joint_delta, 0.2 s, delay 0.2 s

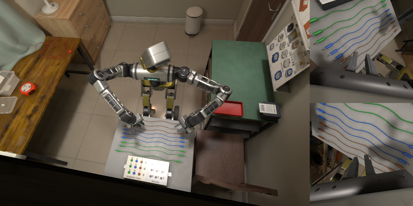R joints 135 17 -140 100 -24 50 2, 414 -42 139, -11 32 -94, 57 -76 -32, 18. L joints 81 70 -70 111 -66 76 -6, 414 216 154, 8 -55 -83, -72 -61 33, 22. Torso joints 307. Base. Camera 797 219 1265, -44 -15 -88, -16 98 -9

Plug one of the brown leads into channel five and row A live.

R404510551496169707469500 L582322361462275730450500 B500500500
